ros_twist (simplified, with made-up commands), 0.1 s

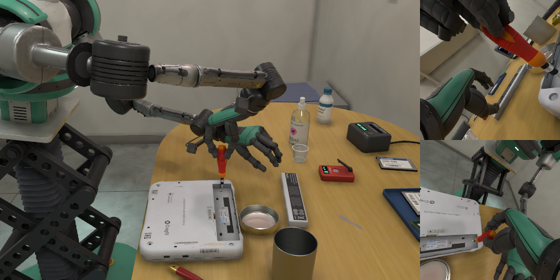R 490 -166 132, -1 1 -100, -86 50 1, 14, tips 14 31 124, 23 59 125, 6 63 125, -10 43 56, -22 42 51. L 618 -116 70, 68 -27 -69, -45 59 -67, 44, tips 15 -17 124, 23 -76 125, 6 -76 125, -10 -40 66, -22 -39 59. Camera 439 -1012 574, 2 90 -43, 100 -3 0

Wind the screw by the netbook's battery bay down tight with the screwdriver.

right_twist: {linear: {x: 0.002, y: -0.006, z: -0.001}, angular: {x: 0.04, y: 0.02, z: 1.98}}
right_gripper: {position: 0.000}
right_thumb: {thumb_x: 0.000, thumb_y: 0.000, thumb_z: 0.000}
right_index: {index_x: 0.000, index_y: 0.000, index_z: 0.000}
right_middle: {middle_x: 0.000, middle_y: 0.000, middle_z: 0.000}
right_ring: {ring_x: 0.000, ring_y: 0.000, ring_z: 0.000}
right_little: {little_x: 0.000, little_y: 0.000, little_z: 0.000}
left_twist: {linear: {x: 0.000, y: 0.000, z: 0.000}, angular: {x: 0.00, y: 0.00, z: 0.00}}
left_gripper: {position: 0.044}
left_thumb: {thumb_x: 0.000, thumb_y: 0.000, thumb_z: 0.000}
left_index: {index_x: 0.000, index_y: 0.000, index_z: 0.000}
left_middle: {middle_x: 0.000, middle_y: 0.000, middle_z: 0.000}
left_ring: {ring_x: 0.000, ring_y: 0.000, ring_z: 0.000}
left_little: {little_x: 0.000, little_y: 0.000, little_z: 0.000}
